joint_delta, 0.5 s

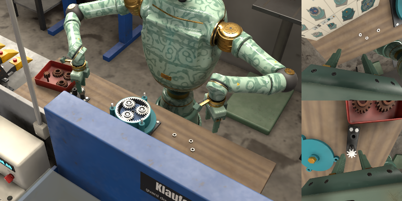R joints 60 63 -66 114 -142 108 83, 411 -315 84, 0 0 -100, -94 -34 0, 39. L joints 85 73 -72 120 135 -123 -132, 387 350 221, 0 1 -100, -66 -75 0, 63. Torso joints 375. Base. Camera 1424 693 1404, -60 -37 -71, -54 84 3

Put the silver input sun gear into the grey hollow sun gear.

R485495498491495483508500 B500500500
